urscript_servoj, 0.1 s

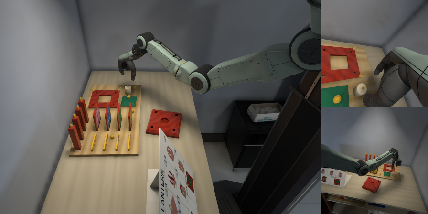R joints 60 45 60 3 -69 -3, 494 -651 156, 0 2 -100, 56 -83 -2, 38, tips 19 17 149, 20 95 150, 8 52 90, -14 48 79. Torso joints 661. Base. Camera 648 402 846, -24 -71 -66, -96 29 3
servoj([1.0412, 0.7846, 1.0499, 0.0446, -1.2069, -0.0599])
rq_move(172)
set_thumb([0.019, 0.017, 0.149])
set_index([0.020, 0.095, 0.150])
set_middle([0.008, 0.052, 0.090])
set_ring([-0.014, 0.048, 0.079])
set_torso([0.661])
set_base([0.000, 0.000, 0.0000])

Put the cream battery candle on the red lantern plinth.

servoj([1.0469, 0.7668, 0.9790, 0.0383, -1.1059, -0.0611])
set_thumb([0.020, 0.017, 0.149])
set_middle([0.008, 0.052, 0.089])
set_base([0.000, 0.000, -0.0004])
